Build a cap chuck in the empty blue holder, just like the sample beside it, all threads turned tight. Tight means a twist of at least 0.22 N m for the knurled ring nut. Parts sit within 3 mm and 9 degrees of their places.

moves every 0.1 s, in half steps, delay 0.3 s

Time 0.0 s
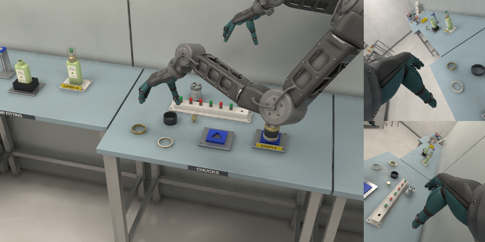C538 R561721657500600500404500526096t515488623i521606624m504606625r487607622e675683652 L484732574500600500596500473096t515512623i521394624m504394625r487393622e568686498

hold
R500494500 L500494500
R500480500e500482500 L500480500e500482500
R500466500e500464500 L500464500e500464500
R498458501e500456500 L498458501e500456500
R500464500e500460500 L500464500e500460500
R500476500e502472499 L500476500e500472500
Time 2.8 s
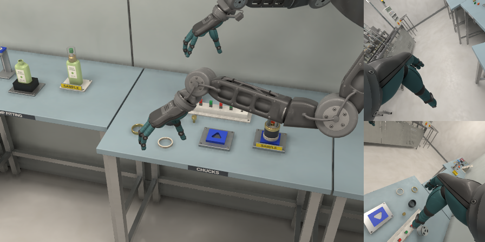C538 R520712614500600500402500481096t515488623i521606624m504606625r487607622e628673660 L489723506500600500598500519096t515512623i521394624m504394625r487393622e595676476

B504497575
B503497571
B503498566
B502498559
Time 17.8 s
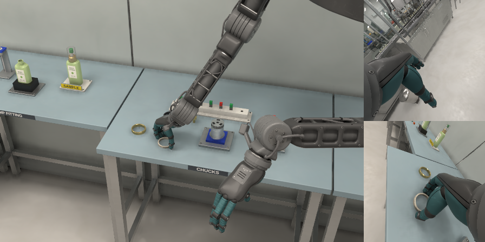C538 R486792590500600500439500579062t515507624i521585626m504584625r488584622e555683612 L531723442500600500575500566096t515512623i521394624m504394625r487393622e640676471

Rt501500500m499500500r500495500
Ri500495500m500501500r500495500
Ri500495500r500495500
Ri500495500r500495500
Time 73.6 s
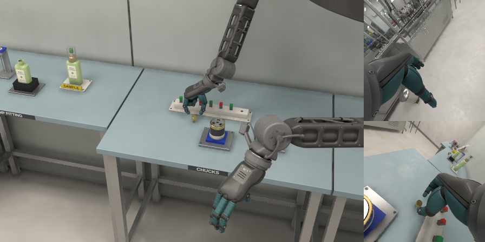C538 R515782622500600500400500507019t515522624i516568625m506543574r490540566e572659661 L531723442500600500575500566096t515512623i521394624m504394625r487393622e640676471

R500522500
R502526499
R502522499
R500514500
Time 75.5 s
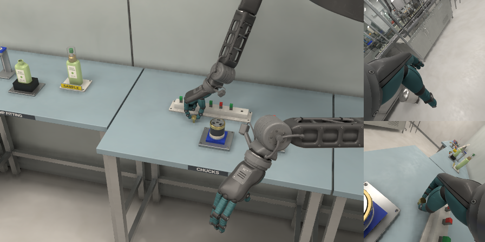C538 R515787622500600500400500507008t515530625i515563626m506543574r490541566e573663657 L531723442500600500575500566096t515512623i521394624m504394625r487393622e640676471

R500490500500496500500m500500497r500500497
R500476500500492500500t502514496m500500497
R502460495500478500500m500500497r500500497e481460533
R509446486500458500500e469444542
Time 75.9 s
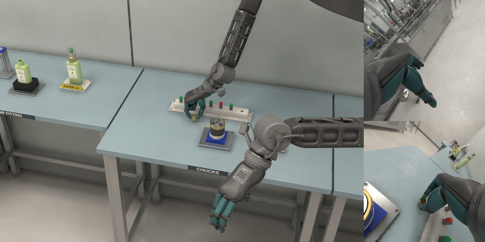C538 R515787622500600500400500507007t515531624i515562625m506544571r490541563e573663657 L531723442500600500575500566096t515512623i521394624m504394625r487393622e640676471

R518442476500440500500m500500497r500501497e467436543
R527446466500430500500e464438535
R531452458499424498500
R530458456499422498500m500500497r500501498
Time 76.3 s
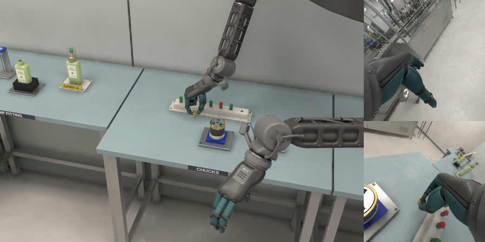C538 R516779621500600500401500490007t515531624i515562625m506544568r490541559e569655664 L531723442500600500575500566096t515512623i521394624m504394625r487393622e640676471

R532464455497422499500
R533468453497424499500
R535472452500424500500m500501499r500501499
R536474449500426500500e513504501
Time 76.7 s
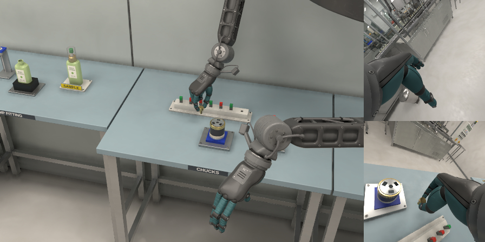C538 R522769613500600501421500439007t515531624i515562625m506544565r490542557e562643670 L531723442500600500575500566096t515512623i521394624m504394625r487393622e640676471

R536482449500434500500e505512496
R535492452500444500500e486514491
R526504462499458498500e482518486
R515516477499474498500
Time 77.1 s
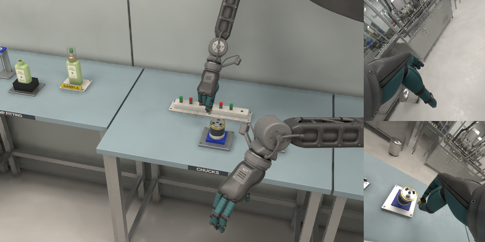C538 R530762602499600500466500406007t515531624i515562625m506545563r490543555e563641671 L531723442500600500575500566096t515512623i521394624m504394625r487393622e640676471

R508516488499486498500
hold
hold
hold
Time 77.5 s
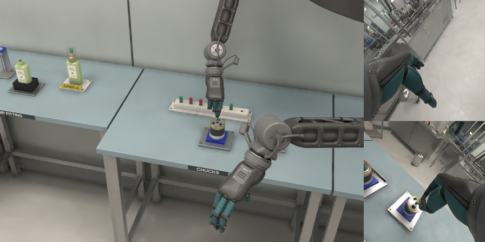C538 R536763595499600500498500400007t515531624i515562625m506545563r490543555e560645668 L531723442500600500575500566096t515512623i521394624m504394625r487393622e640676471

R501502502499500503500
R499504503
R501506502499500503500
R500508500
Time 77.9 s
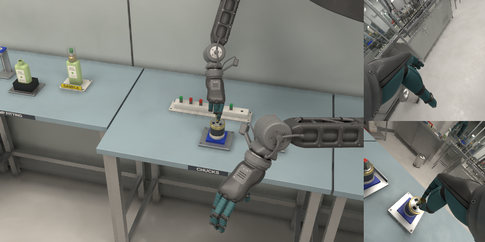C538 R536764594500600500500500400007t515531624i515562625m506545563r490543555e560646668 L531723442500600500575500566096t515512623i521394624m504394625r487393622e640676471

R503510501
R500510500
hold
R499502498
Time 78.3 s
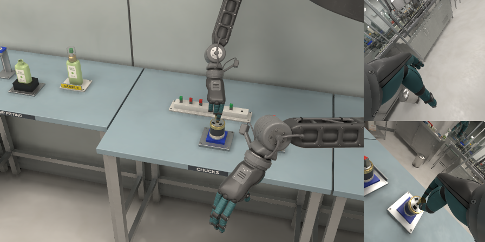C538 R536765594498600499500499400007t515531624i515562625m506545563r490543555e563648667 L531723442500600500575500566096t515512623i521394624m504394625r487393622e640676471

hold
hold
R499510503
R499520503
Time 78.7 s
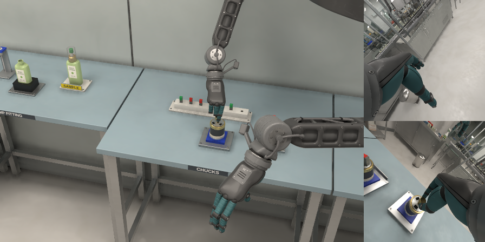C538 R536767594498600499500499400007t515531624i515562625m506545563r490543555e564649667 L531723442500600500575500566096t515512623i521394624m504394625r487393622e640676471

R500522500
R502516499
R500508500
hold
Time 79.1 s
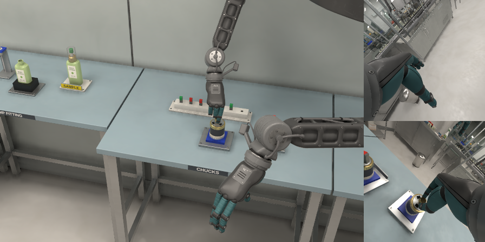C538 R536769594498600499500499400007t515531624i515562625m506545563r490543555e565651666 L531723442500600500575500566096t515512623i521394624m504394625r487393622e640676471

hold
Rt501507498i501494498
R501504502t501500500i500500501
R501502502t500498500i500502500
R501500502t500496500i500504500
R501492502
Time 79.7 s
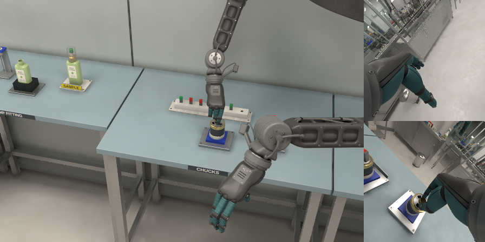C538 R536770594498600499500499400007t515531624i515562625m506545563r490543555e566652665 L531723442500600500575500566096t515512623i521394624m504394625r487393622e640676471

R500482506500496500500
R493472526500482500500i500502500m500499504r500498503
R486468551500464500500m500499506r500499505
R479478577502444499500m500500506r500499505
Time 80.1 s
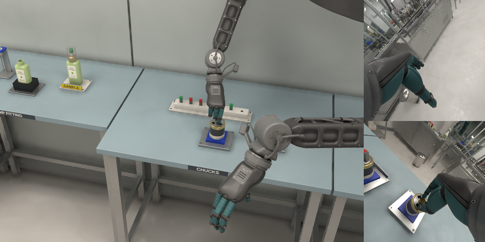C538 R536770594498600499500499400012t515528624i515565625m506545563r490543555e565652665 L531723442500600500575500566096t515512623i521394624m504394625r487393622e640676471

R474494592502428499500m500498504r500499506
R471506595501420497500m500498504r500499505
R471514595501420497500m500500505r500499504
R473522595502420499500r500499503
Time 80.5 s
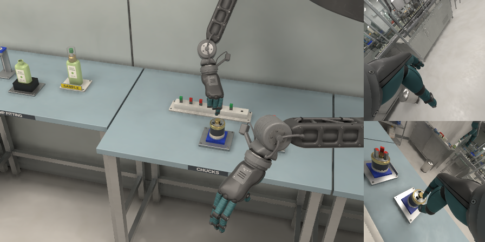C538 R534764605498600499526499403014t515527624i516567625m506544568r490542560e562646668 L531723442500600500575500566096t515512623i521394624m504394625r487393622e640676471

R474526594502422499500m500501502
R477532584502432499500
R481534572502446499500
R489534549503462501500
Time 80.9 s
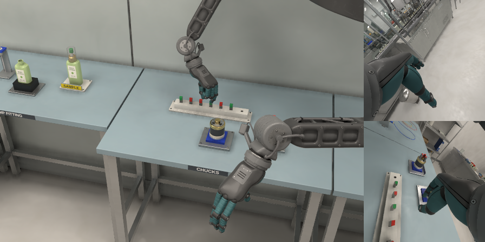C538 R528767625499600498575499434014t515527624i516567625m507543573r490541565e552647664 L531723442500600500575500566096t515512623i521394624m504394625r487393622e640676471

R492530529503478501500
R498518511502490499500
R499506503
hold
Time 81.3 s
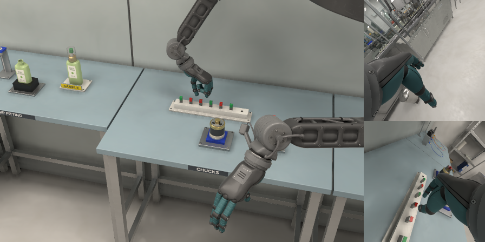C538 R523774640500600499595500469014t515527624i516567625m507543574r490540566e546652658 L531723442500600500575500566096t515512623i521394624m504394625r487393622e640676471

hold
R500514500
R500526500
R502528499
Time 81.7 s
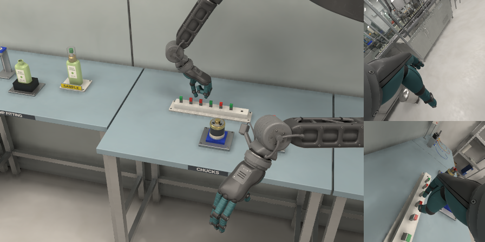C538 R523776642500600499597499474014t515527624i516567625m507543574r490540566e546655655 L531723442500600500575500566096t515512623i521394624m504394625r487393622e640676471

R500522500501500502500
hold
R500504500
hold
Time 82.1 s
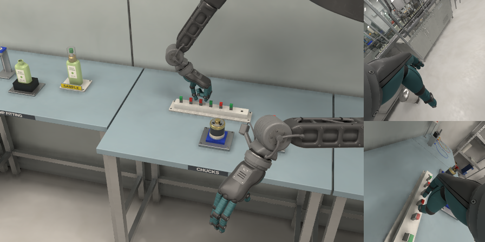C538 R523780642500600499596499474014t515527624i516567625m507543574r490540566e546659652 L531723442500600500575500566096t515512623i521394624m504394625r487393622e640676471

hold
Rt500504500i500496500
hold
Rt500504500i500496500
Rt500504500i500496500
